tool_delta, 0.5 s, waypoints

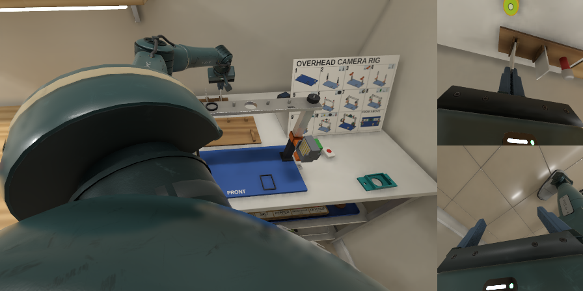R 270 897 -332, 1 100 -1, -94 1 33, 110. L 10 453 773, -1 87 50, -100 3 -8, 3. Base. Head 60 49. Camera 1327, 0 75 66, 100 0 0

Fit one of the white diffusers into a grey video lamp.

R500500500500500500500 L478499462500500500497 B500500500
